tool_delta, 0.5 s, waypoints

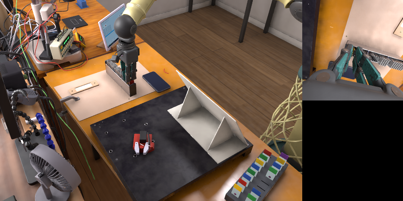R -99 726 967, 0 100 0, -58 0 81, 12. Base. Camera 824, 0 67 74, 100 1 0

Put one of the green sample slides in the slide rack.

R501500485500500500500 B500500500
